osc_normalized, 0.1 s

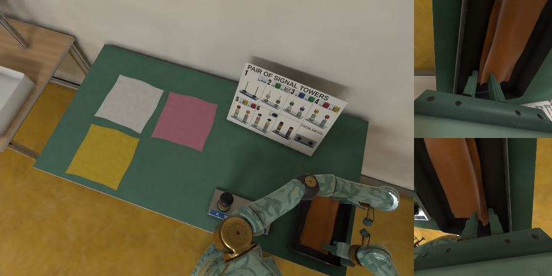R 431 19 848, -25 26 -93, 65 -67 -36, 24. L 581 158 847, -26 27 -93, -64 67 37, 24. Base. Camera 18 264 2005, 16 32 -94, 89 -45 0

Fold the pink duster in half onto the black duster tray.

[0.015, -0.012, 0.029, 0.000, 0.000, 0.000, 0.56, 0.014, -0.013, 0.023, 0.000, 0.000, 0.000, 0.56, 0.000, 0.000, 0.000]
